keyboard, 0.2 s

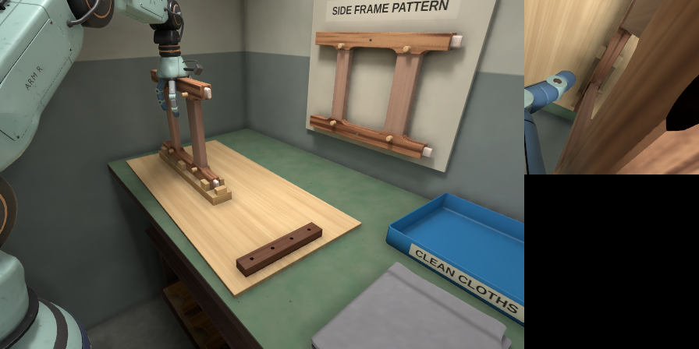R -259 220 908, 2 100 2, -80 3 -59, 88, tips 0 -52 146, 45 26 147, -45 26 147. Base. Camera 467, 0 45 89, 100 1 0

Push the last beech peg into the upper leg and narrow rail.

> f6
